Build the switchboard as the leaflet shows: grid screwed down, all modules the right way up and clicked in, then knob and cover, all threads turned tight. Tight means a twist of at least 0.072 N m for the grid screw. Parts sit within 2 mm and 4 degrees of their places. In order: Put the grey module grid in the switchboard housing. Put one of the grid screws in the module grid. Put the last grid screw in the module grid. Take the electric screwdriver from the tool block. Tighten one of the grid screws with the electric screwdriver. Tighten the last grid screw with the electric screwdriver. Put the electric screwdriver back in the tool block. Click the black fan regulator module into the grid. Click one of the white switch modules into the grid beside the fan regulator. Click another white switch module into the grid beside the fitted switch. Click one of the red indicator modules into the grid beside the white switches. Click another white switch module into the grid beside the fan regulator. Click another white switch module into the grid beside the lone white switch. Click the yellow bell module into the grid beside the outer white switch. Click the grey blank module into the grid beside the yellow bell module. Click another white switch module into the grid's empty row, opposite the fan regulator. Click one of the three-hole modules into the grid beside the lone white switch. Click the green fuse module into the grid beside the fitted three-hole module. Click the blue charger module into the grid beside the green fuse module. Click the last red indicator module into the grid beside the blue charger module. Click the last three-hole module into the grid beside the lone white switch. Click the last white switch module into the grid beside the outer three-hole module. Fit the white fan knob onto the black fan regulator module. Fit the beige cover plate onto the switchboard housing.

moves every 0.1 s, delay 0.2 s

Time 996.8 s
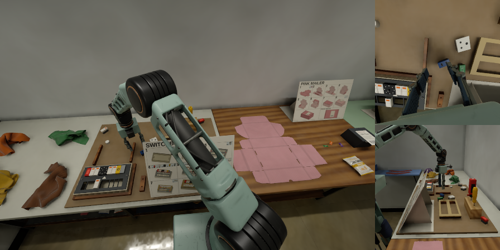C547 R433671371500600500589500545058e485549322

R502500502
R505500506
R513499517
R522498528
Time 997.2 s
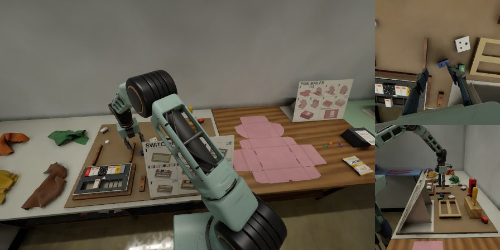C547 R433671371500600500589500545058e485549322

R530498537
R531500538
R524505530
R516508520
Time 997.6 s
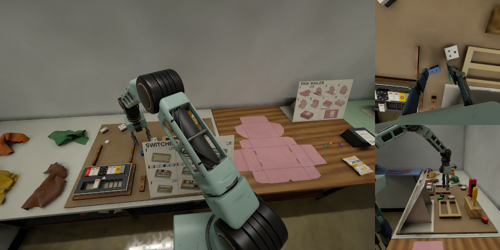C547 R442670382500600500589500545058e490551327

R507507509
R502504503
hold
hold
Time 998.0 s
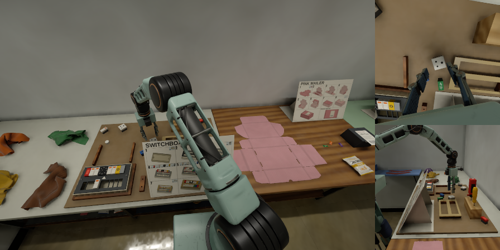C547 R450673391500600499589500545058e494555332

hold
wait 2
R500502500
R501506500
R502513501500499500500
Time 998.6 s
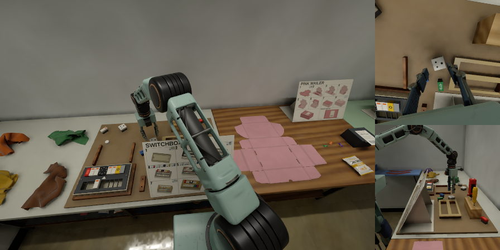C547 R450673392500600500589500545058e494555332

R503520503
R501521503
R500520501
R500513500
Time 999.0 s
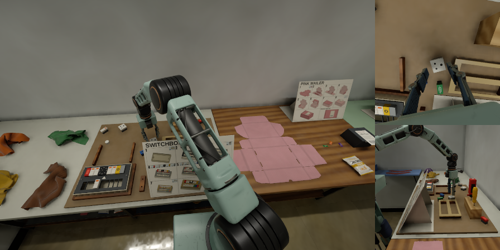C547 R450677392500600500589500546058e494559334

R501507500
hold
R500500500
hold
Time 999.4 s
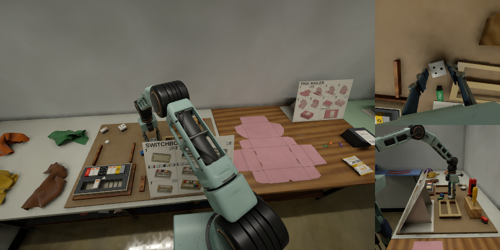C547 R450684392500600500589500546058e493563335

R500500500500500500476
R500500500
hold
hold
hold
